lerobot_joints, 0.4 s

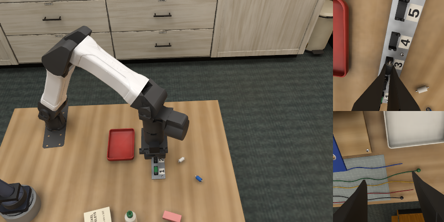R joints 1 23 75 80 91 0, 397 -298 127, 3 -2 -100, 0 100 -2, 75. L joints 31 26 93 60 90 -64, 391 149 30, 0 -1 -100, 100 -8 0, 10. Camera 360 -414 822, 8 66 -75, 99 -13 -1
{"right_j1.pos": 0.8, "right_j2.pos": 23.1, "right_j3.pos": 75.1, "right_j4.pos": 80.4, "right_j5.pos": 91.1, "right_j6.pos": 0.5, "right_grip.pos": 100, "left_j1.pos": 30.6, "left_j2.pos": 26.2, "left_j3.pos": 92.9, "left_j4.pos": 60.4, "left_j5.pos": 89.7, "left_j6.pos": -63.9, "left_grip.pos": 13}

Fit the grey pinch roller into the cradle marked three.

{"right_j1.pos": 0.8, "right_j2.pos": 23.1, "right_j3.pos": 75.1, "right_j4.pos": 80.4, "right_j5.pos": 91.1, "right_j6.pos": 0.5, "right_grip.pos": 100, "left_j1.pos": 30.7, "left_j2.pos": 26.7, "left_j3.pos": 94.2, "left_j4.pos": 58.6, "left_j5.pos": 89.9, "left_j6.pos": -63.8, "left_grip.pos": 0}
